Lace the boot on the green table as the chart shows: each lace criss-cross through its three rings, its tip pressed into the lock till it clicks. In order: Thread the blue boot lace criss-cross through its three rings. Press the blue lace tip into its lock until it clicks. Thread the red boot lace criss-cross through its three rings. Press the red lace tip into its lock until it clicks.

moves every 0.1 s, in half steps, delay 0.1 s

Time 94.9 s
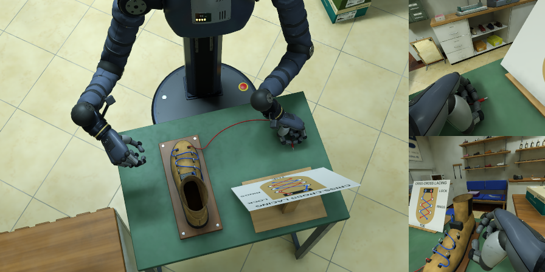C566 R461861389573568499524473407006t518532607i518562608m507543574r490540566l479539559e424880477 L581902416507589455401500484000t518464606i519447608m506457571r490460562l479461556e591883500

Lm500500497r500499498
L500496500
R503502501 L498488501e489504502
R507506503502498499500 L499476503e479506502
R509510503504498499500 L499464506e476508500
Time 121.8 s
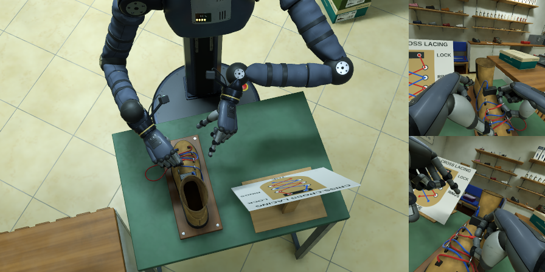C566 R487876389551582475535454418000t518537607i519553609m506545565r490542558l478541552e425882486 L507859402439569462470524592071t516511623i515394624m507456574r490460566l478461560e609838451

R497494499 L497498499t499485501i500512502
R493490497499498506500 L495496496503500501500t500484501
R487482495500498510500 L491492494t500488500i500513500
R483476492499496513500e488490475 L486490493503502498500t500489500i500511500
R481474494498496508500 L484490494503502498500t500487500i500511500
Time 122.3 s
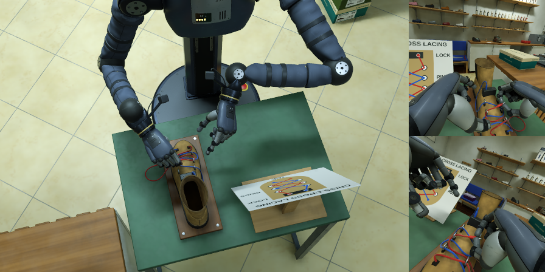C566 R485873388546585475538455419000t518537607i519553609m506545565r490542558l478541552e422881482 L505858401439570463470523593046t515494624i515410625m507456574r490460566l478461560e607837450

R484476494498498504500 L484488491503502498500t500487500i500512500
R485480496497498495500 L484488491504502499500t500490500i500511500
R488486496497496485500 L484488491504502499500t500491500i500512500e487484485
R491492497497496478500 L486488493t500492500i500512500e484482484
R492494496498498475500 L483488492503500498500t500491500i500513500e484486484
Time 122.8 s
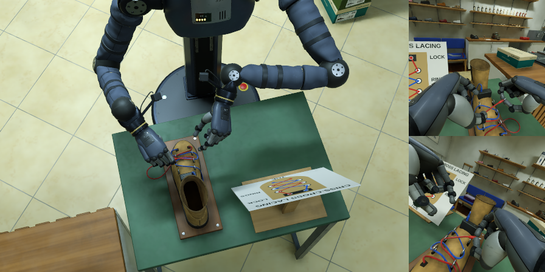C566 R481868387551582474539452421000t518537607i519553609m506545565r490542558l478541552e420880482 L501855399439572467472520594020t515477625i515428626m507456574r490460566l478461560e603833446

R493494497496498473500 L484490491506502498500t500491500i500506500
R493494497496498473500 L484488491t500496500i500505500
R496494498496498476500 L486488493503502498500t500500499
R496496498497498478500 L486488493503500498500t500496498i501507498r500500499l501500499
R496496498498498482500 L484488491504500499500t500498500i500501500r500501500l501500500
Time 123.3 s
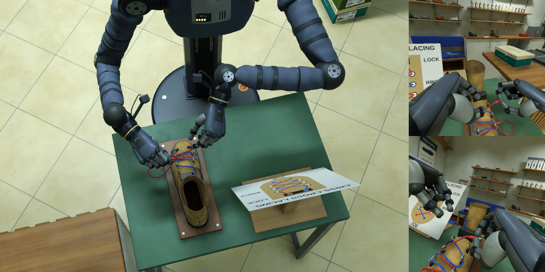C566 R480866386569567473528441424000t518537607i519553609m506545565r490542558l478541552e421881486 L497852397440574470473516595007t515470624i515439626m507456574r490460566l478461560e598830442

R496498498498498489500 L484488491504502499500i500499500r500500501
R497498499498500494500 L484492491r500500501
L486498493502500499500
L489504491502500499500
L489508491
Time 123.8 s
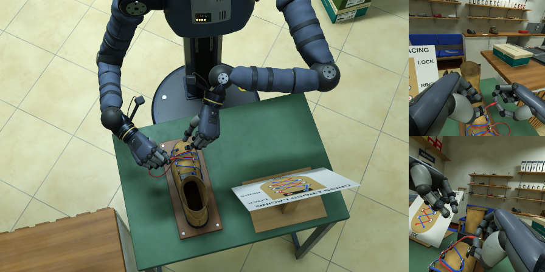C566 R480865386574561473524438425000t518537607i519553609m506545565r490542558l478541552e422881487 L493851395440576473474514596005t515467624i516439625m507456574r490460566l479461560e594829440

L490512492
L490514492
L490516492e491502497
L490516492
L490514492
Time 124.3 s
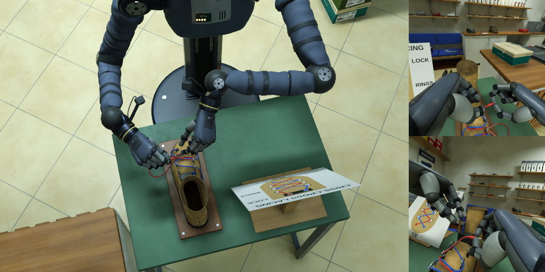C566 R480865386574562473524438425000t518537607i519553609m506545565r490542558l478541552e422882487 L490854392441576473474514596005t515467624i516439625m507456574r490460566l479461560e592830439

L490514492
L490512492
L491512494
L494510495
L495506496
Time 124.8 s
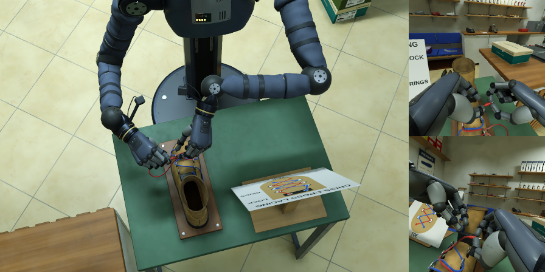C566 R480865386574562473524438425000t518537607i519553609m506545565r490542558l478541552e422882487 L487858390440576473474514596005t515467624i516439625m507456574r490460566l479461560e589832439

hold
hold
hold
L498504501500498500500
L496508501500494500500
L492512498499490503500
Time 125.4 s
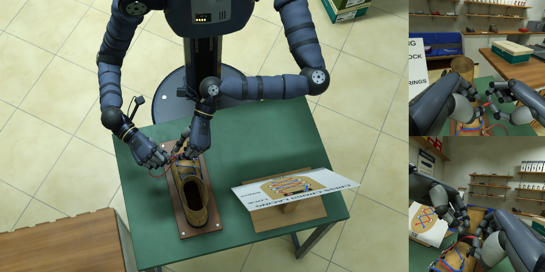C566 R480865386574562473524438425000t518537607i519553609m506545565r490542558l478541552e422882487 L486859390441576473473514595005t515467624i516439625m507456574r490460566l479461560e587834439

L489514498499490503500
L489514498498492501500
L491514497498494501500
L492510496
L496506498500498500500
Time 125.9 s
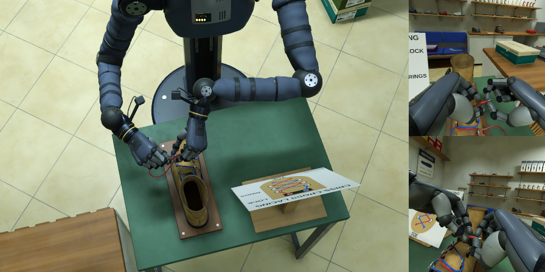C566 R480865386574562473524438425000t518537607i519553609m506545565r490542558l478541552e422882487 L484863389442575468466514593005t515467624i516439625m507456574r490460566l479461560e583837439

hold
L500500500
Lt500495500i500504500
Li500505500
Lt500495500i501505500
